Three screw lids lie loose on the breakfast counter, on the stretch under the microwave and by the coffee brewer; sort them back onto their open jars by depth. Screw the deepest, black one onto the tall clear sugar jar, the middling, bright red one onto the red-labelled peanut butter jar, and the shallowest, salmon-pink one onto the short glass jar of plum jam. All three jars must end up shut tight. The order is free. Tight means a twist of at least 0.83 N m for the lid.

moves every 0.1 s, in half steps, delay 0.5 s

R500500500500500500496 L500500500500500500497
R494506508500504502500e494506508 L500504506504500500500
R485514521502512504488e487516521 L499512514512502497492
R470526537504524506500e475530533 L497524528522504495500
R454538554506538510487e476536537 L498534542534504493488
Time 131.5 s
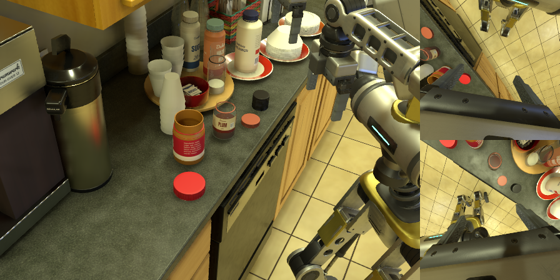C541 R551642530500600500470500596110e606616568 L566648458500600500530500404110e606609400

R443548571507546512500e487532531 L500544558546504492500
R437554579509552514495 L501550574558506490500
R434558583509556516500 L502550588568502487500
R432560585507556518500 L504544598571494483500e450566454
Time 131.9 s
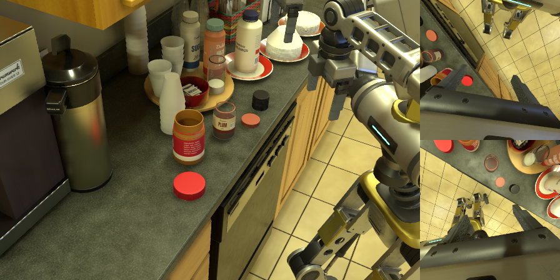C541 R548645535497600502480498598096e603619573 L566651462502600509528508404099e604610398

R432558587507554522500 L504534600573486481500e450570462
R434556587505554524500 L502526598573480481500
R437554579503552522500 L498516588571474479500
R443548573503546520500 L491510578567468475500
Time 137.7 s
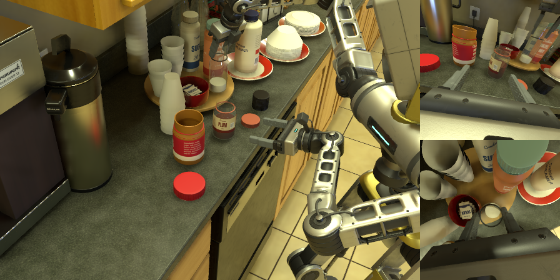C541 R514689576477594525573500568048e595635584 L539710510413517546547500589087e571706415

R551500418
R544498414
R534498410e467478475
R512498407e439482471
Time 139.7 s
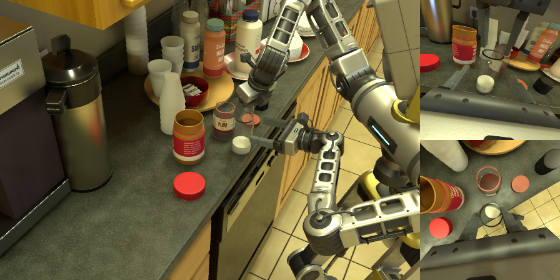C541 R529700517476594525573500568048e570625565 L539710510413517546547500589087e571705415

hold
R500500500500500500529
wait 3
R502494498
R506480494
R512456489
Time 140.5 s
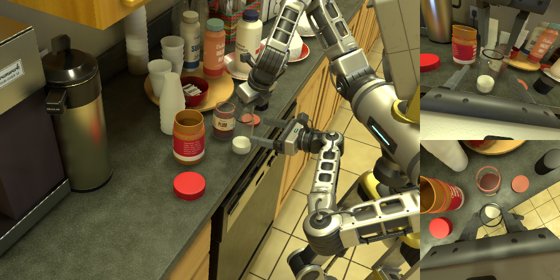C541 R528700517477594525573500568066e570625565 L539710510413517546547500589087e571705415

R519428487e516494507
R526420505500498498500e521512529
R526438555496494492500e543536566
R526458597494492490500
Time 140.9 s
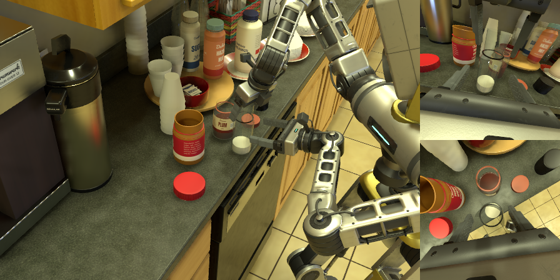C541 R529699517477594525573500568077e571624565 L539710510413517546547500589087e571705415

R529472613494490490500
R524480603496490490500
R517490577498494492500 L500500500
R512494558500496494500e507568528
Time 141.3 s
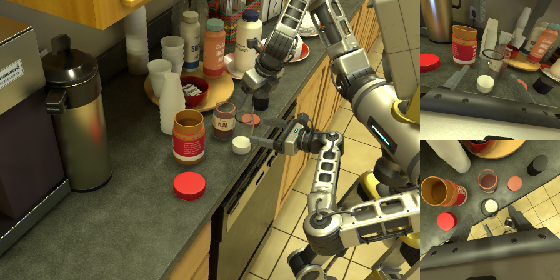C541 R534683520478595523572499570077e577627572 L539710510413517546547500589087e571705415

R510496550500496494500e521536517
R510496548500496494500e539514516
R512496550498496496500e549506514
R514498555498496496500e557504512
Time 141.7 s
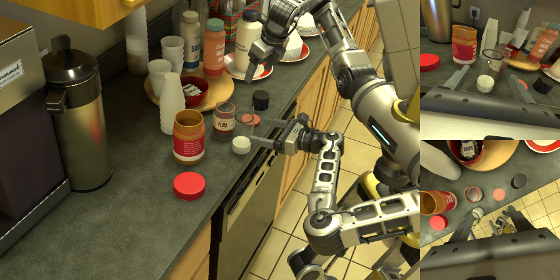C541 R539678539482597517567499574077e585649589 L539710510413517546547500588087e571705415

R515500559498496494500e568494509
R515502561496494494500e576480501
R517522565496492492500e586472494
R519552571494490490500e592470488
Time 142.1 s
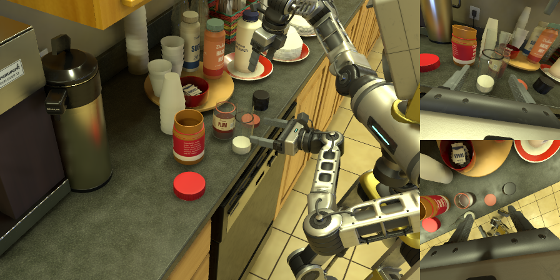C541 R542677552486598514564498577077e592655593 L540710510413517546547500588087e571705415

R514584557492488490500e573474485
R509606528492488490500e538494492
R504614504494490490500e508508502
R502608498494492492500
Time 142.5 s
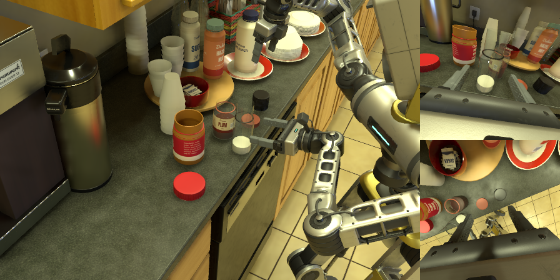C541 R545679565490599511560497580077e608652593 L540710510413517546547500588087e571706415

R502586498494492494500
R502558498496494496500
R502532498
hold
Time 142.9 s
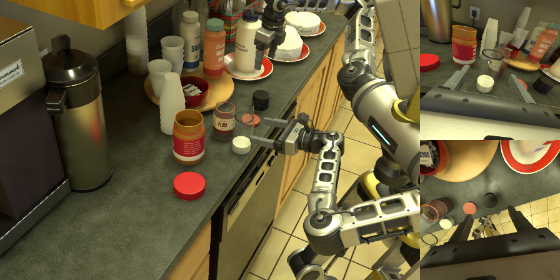C541 R548701573497600503553499585077e618650592 L539710510413517546547500589087e571705415

hold
hold
hold
R500512500 L488502507
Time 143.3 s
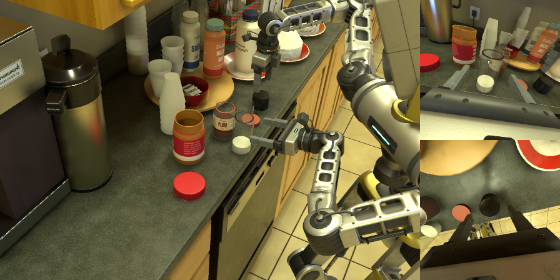C541 R548715573500600500549500587077e617651593 L539710510413517546547500589087e571705415

R500528500 L477504513
R498544500 L463508520500500498500
R500554498 L455510522
R500554500 L457510522
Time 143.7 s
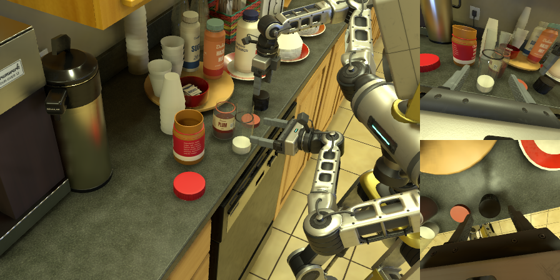C541 R548715572500600500550500587077e617651593 L539710510413517546547500589087e571705415

R500548500 L465508520
R500536500 L473506515
R502524500 L478504511
R500512500 L488502505
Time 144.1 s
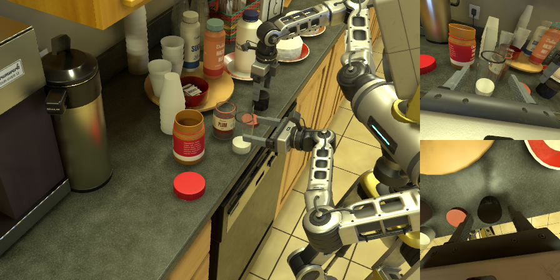C541 R548726572500600500550500587077e615652593 L531712515413518546546500589087e571705418

R500504500
hold
R500500500500500498460 L500500500500500500460
R500500500500500498460 L500500500500500500460
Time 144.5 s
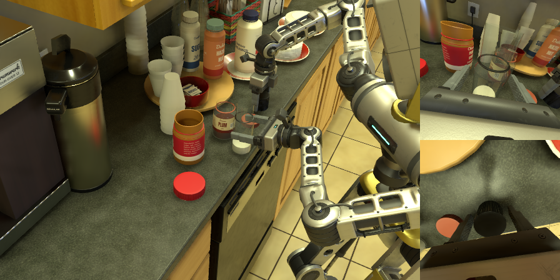C541 R548733572500600500550500587077e613653593 L525713518413518546546500589087e571704421

R500500500500500500460 L500500500500500500460
R500500500500500500490 L500500500500500500490
R500500500500500500490 L500500500500500500490
R500500500500500500490 L500500500500500500490
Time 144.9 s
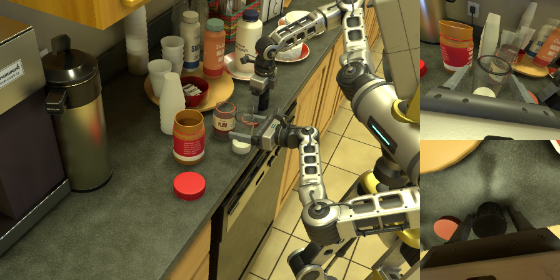C541 R548733572500600500550500587063e612653594 L525713518413518546546500589082e571704421

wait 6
L502502500
hold
hold
R500482500500496500500
R500462496500492500500
R495438482500488500500
R488422464500484500500e494510502
R482414447500480500500
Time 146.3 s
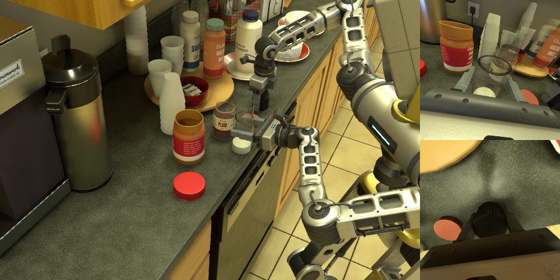C541 R548733572501600500550500587055e612653594 L525713518413517546546500589061e571704421

R479410437498478500500
R479408433498478500500
R481414435500480500500
R486442455500486500500
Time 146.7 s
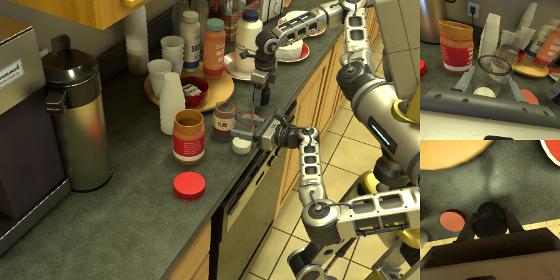C541 R547723570500600500543500590055e613653593 L525713518413517546546500589061e571704421

R493472478
R495486488498496500500
R495486488
R495486488500496498500
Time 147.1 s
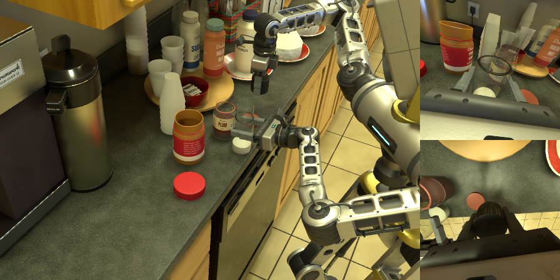C541 R543703556500600500528500596055e601658595 L525713518413518546546500589061e571704421

R496486490
R496486490500498500500
R498486490500496502500
R498486490500496500500
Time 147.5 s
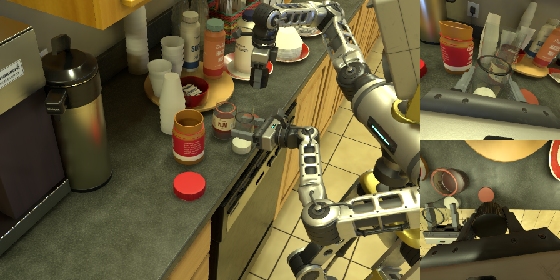C541 R541696551500600500522500597055e595661595 L525713518413518546546500589061e571704421

R495486488500496500500
R496486490e480506493
R498486490500498500500e492492496
R497486486500496500500e504460496
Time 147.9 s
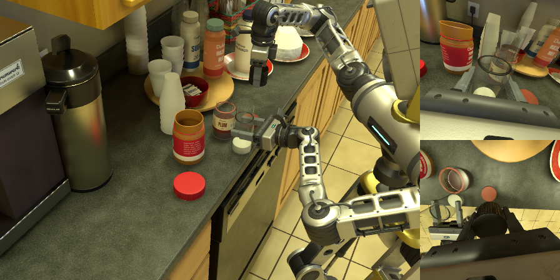C541 R541693549500600500520500598055e589665594 L525713518413518546546500589061e571704421

R491482472500492500500e521404487
R486476461500490500500e519382475
R484474453500488500500e505398466
R484478453498488500500e494422464
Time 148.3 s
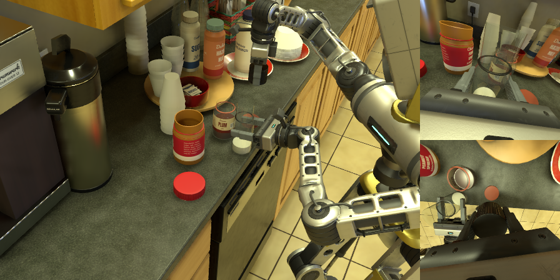C541 R540689546500600500518500598055e584666593 L525713518413518546546500589061e571704421

R479486433498486500500
R470494411498482502500
R472502411498482502500 L500502500
R479508431498486500500
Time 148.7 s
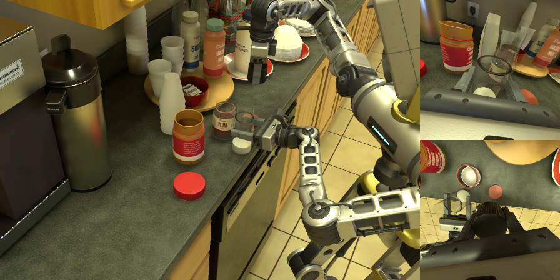C541 R538685540500600501512499599055e587645588 L525713518413518546546500589061e571704421

R486516461498490500500
R491522482
R498516494
R500506498500500500500
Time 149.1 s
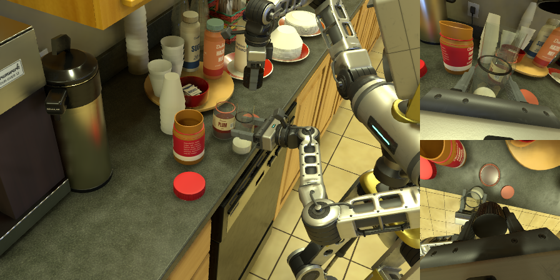C541 R533682523500600501500499600055e579629576 L525713518413518546546500589061e571704421

hold
hold
R500502502
R498510504
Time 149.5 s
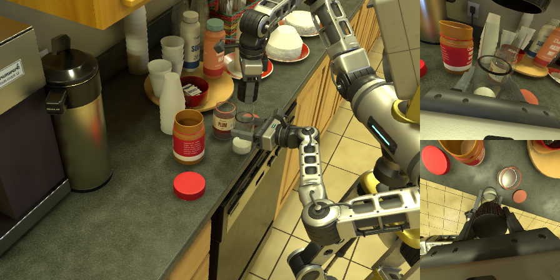C541 R530686515500600500494500600055e575627572 L525713518413518546546500589061e571704421

R498516504
R498518502
R500514500500482500500
R500508500500448500500
R500504500500422502500
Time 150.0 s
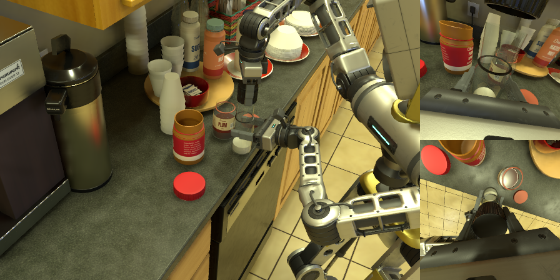C541 R530687516500600500493500600055e575627572 L525713518413518546546500589061e571704421

R500506500500414502500
R500504500500430500500
R500504500500464500500
R500502500500490500500
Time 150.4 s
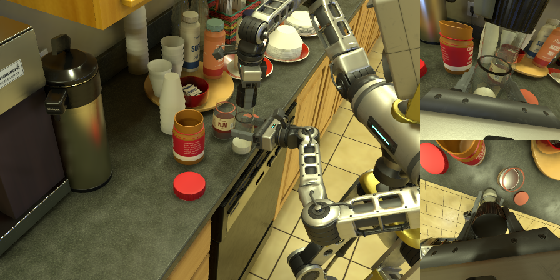C541 R530690516500600500482500598055e574630573 L525713518413518546546500589061e571704421

R500502500
hold
hold
R500502500
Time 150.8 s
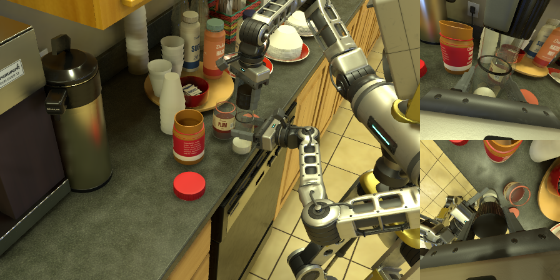C541 R530691516500600500434500575055e572634575 L525713518413518546546500589061e571704421

R500514500
R500526500
R500530500
R500524500
R500522500
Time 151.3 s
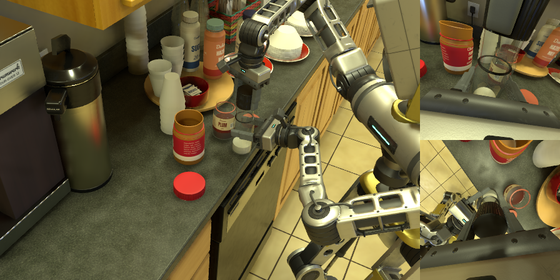C541 R530691516500600500433500574055e572634575 L525713518413518546546500589061e571704421

R500524502
R498520500
R498514500500502500500
R498512500500520500500
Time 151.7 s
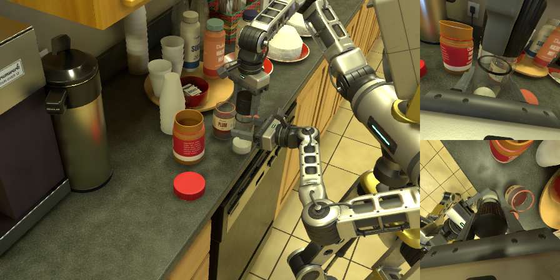C541 R530697516500600500433500574055e571635575 L525713518413518546546500589061e571704421

R498510502498546500500
R498508502498568500500
R498508502500584500500
R500506502500594500500
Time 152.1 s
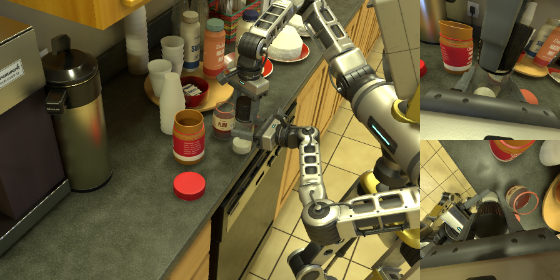C541 R530701516500600500433500574055e570636575 L525713518413518546546500589061e571704421

R500506502500596500500
R500506502500594500500
R500508502500594500500
R500506502500594500500
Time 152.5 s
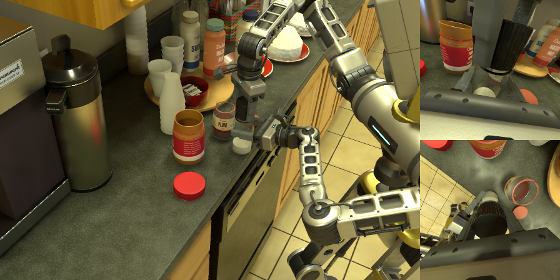C541 R530701516500600500474500596055e571633574 L525713518413518546547500589061e571704421

R500506502500596500500
R500508502500596500500
R500506502500594500500
R500506502500594500500
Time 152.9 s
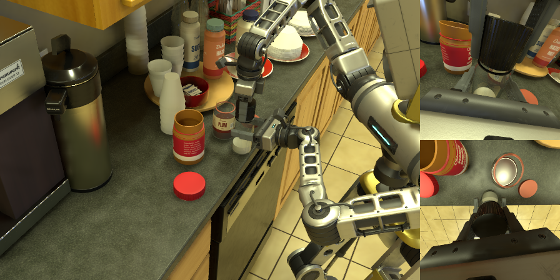C541 R530701516500600500551500586055e573628571 L525713518413518546547500589061e571704421

R500508502500594500500
R500508502500596500500
R500506502500596500500
R500506500500594500500
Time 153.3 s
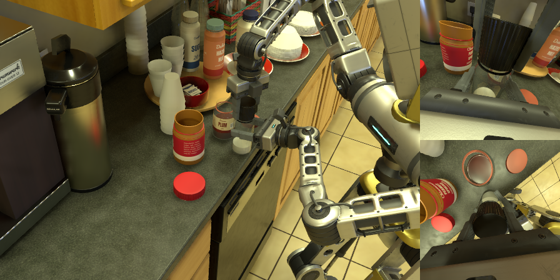C541 R530701516500600500591500540055e576622566 L525713518413518546547500589061e571704421

R500506500500594500500
R500508500500596500500
R500506500500596500500
R500506500500594500500
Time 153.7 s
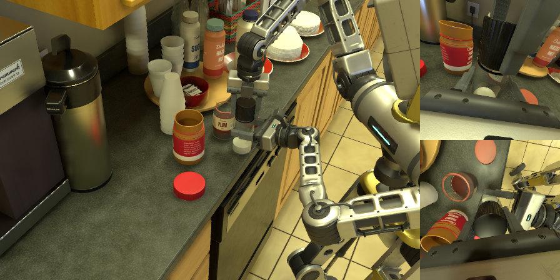C541 R530701516500600500593500463055e579615559 L525713518413518546546500589061e571704421

R500506500500594500500
R500508500500594500500
R500506500500594500500
R500506500500594500500
